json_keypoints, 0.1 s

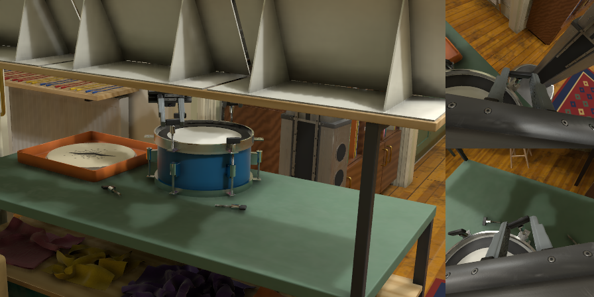R 612 26 1015, 51 58 -64, 75 -66 0, 35. L 330 -9 1014, -55 -53 -64, -70 72 0, 35. Base. Camera 1733 1101 1386, -75 -61 -27, -64 77 3
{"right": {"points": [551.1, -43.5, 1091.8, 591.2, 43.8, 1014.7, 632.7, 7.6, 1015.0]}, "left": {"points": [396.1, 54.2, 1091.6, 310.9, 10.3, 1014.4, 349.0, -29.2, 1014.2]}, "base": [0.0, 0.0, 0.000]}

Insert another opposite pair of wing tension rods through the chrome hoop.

{"right": {"points": [551.0, -43.6, 1085.3, 604.4, 32.2, 1008.4, 619.5, 19.0, 1008.5]}, "left": {"points": [396.2, 54.3, 1085.6, 323.2, -2.2, 1008.3, 337.2, -16.6, 1008.2]}}
